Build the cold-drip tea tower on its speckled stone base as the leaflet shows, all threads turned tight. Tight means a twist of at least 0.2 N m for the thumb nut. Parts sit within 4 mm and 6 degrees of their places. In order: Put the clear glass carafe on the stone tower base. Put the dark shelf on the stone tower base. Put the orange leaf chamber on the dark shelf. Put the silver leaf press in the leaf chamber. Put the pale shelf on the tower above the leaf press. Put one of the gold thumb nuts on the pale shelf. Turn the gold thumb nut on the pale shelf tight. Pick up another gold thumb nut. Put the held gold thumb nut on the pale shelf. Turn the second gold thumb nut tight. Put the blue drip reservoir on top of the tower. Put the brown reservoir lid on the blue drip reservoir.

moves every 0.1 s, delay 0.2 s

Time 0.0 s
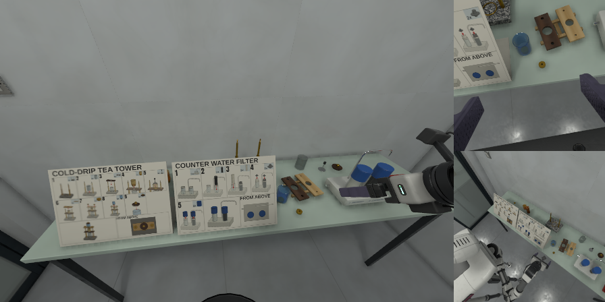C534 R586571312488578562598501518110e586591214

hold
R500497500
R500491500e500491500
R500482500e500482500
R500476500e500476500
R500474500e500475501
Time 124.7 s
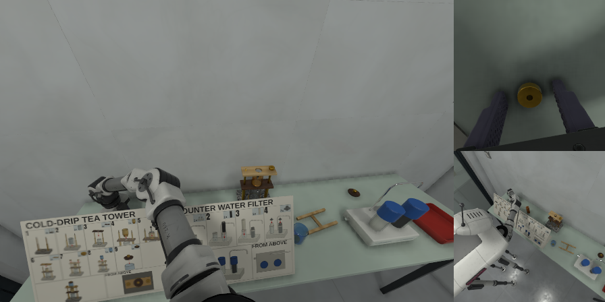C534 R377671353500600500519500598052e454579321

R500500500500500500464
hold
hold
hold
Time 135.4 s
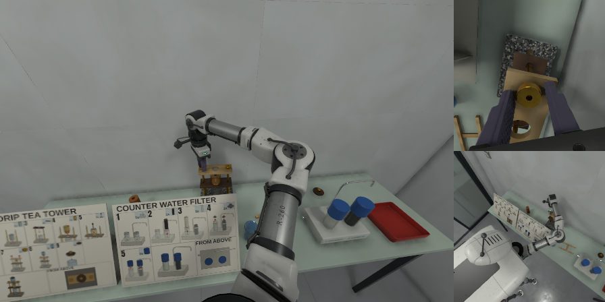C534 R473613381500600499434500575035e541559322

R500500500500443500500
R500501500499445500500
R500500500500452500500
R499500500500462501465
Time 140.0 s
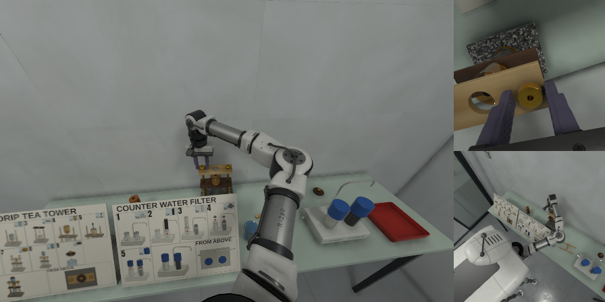C534 R473613381500600500401500484035e542564323

R500500500500492500500
hold
hold
hold
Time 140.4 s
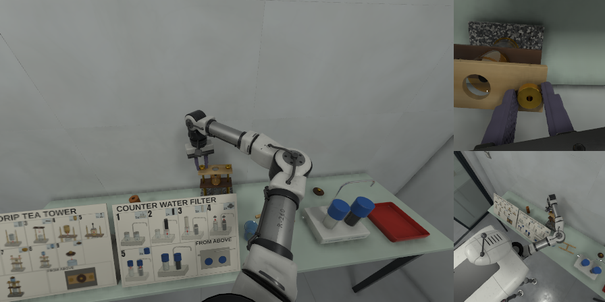C534 R473613381500600500406500465025e542564324

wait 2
R501500500500515500500
R501500500500532500500
R501500500500545500500
R501500500500552500500
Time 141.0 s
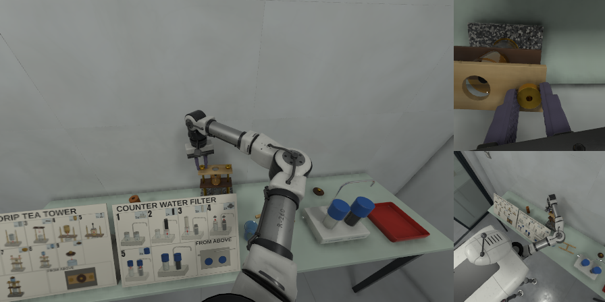C534 R473613381500600500402500480025e542564323

R501500500500555499500
R501500500500557499500
R501500500500557499500
R501500500500557499500
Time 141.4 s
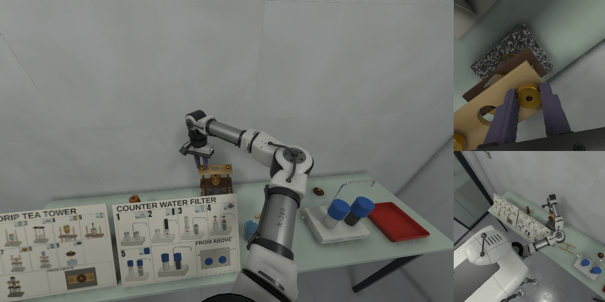C534 R473613381500600500415500553025e542561323

R502500500500557499500
R502500500500556499500
R502500500500556499500
R501500499500556499500
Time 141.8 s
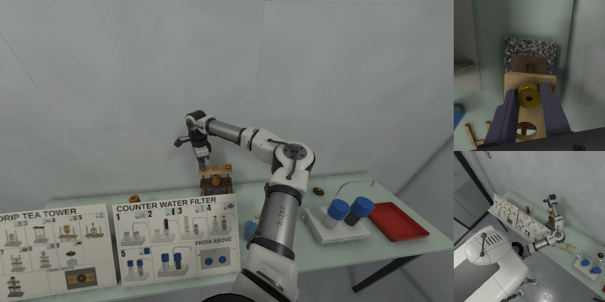C534 R473613381499600500483500599025e542557322

R501500499500549499500
R502500499500539499510
R502500500500522499500
R502500500499508499500
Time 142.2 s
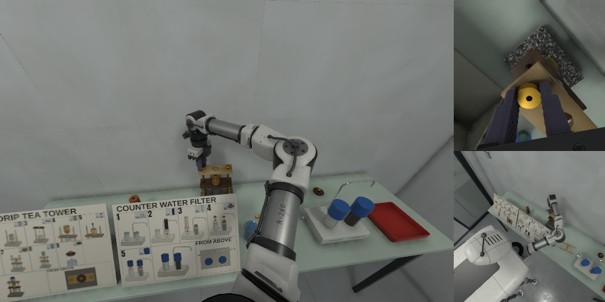C534 R473613381499600500555500584025e541553321

hold
hold
hold
hold
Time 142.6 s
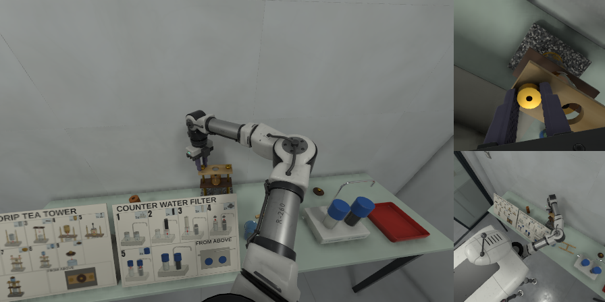C534 R473613381499600500566501575025e541553321

hold
R499500499500497500500
R499500500500485500500
R500500500500470500500
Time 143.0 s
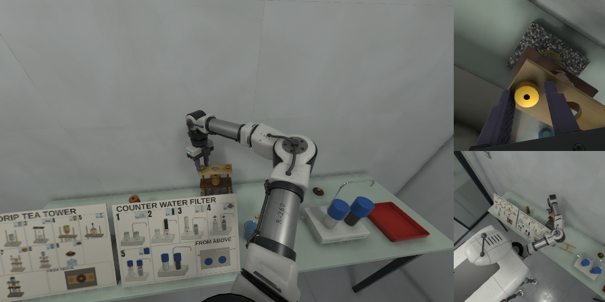C534 R474613381500600499565501576035e541553321

R500500500500456500500
R500500500500447500500
R500500501500444500500
R500501500499444500500
